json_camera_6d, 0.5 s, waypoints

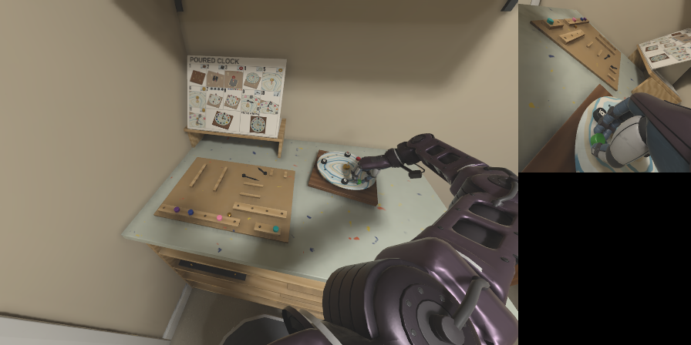R 372 29 640, -7 70 71, -93 -30 22, 9, tips 11 27 104, 20 48 105, 6 49 106, -8 36 47, -18 35 43. Base. Head -34 44. Camera 529, 0 -72 -69
{"arm": {"position": [0.372, 0.029, 0.640], "rotation": [-0.368, 0.641, -0.673, -0.927, -0.305, 0.217], "gripper": 0.009, "thumb": [0.011, 0.027, 0.104], "index": [0.020, 0.048, 0.105], "middle": [0.006, 0.049, 0.106], "ring": [-0.008, 0.036, 0.047], "little": [-0.018, 0.035, 0.043]}, "base": [0.000, 0.000, 0.000], "head": [-0.591, 0.760]}

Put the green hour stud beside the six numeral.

{"arm": {"position": [0.372, 0.031, 0.644], "rotation": [-0.368, 0.642, -0.672, -0.928, -0.304, 0.217], "gripper": 0.000, "thumb": [0.013, 0.051, 0.094], "index": [0.018, 0.038, 0.101], "middle": [0.004, 0.035, 0.098], "ring": [-0.009, 0.035, 0.047], "little": [-0.018, 0.034, 0.044]}, "base": [0.000, 0.000, 0.000], "head": [-0.591, 0.760]}
